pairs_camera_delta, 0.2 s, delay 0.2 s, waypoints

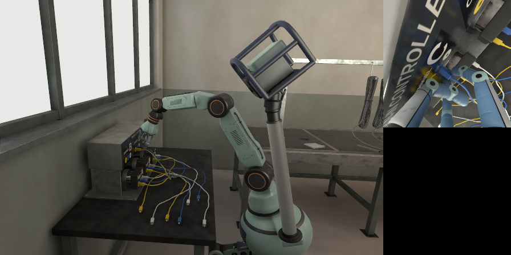R -276 102 1323, -42 88 23, 91 42 7, 28, tips 0 28 103, 16 9 147, -17 10 147. Base. Camera 599, 3 -97 -24

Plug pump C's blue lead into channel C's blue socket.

position x=+13 y=+5 z=+1 rotation rx=+0.2 ry=-1.1 rz=+10.0 grip=+1 thumb thumb_x=+0 thumb_y=+0 thumb_z=+0 index index_x=+0 index_y=+0 index_z=+1 middle middle_x=+0 middle_y=+0 middle_z=+0 | base forward=+0 left=+0 turn_left=+0.0
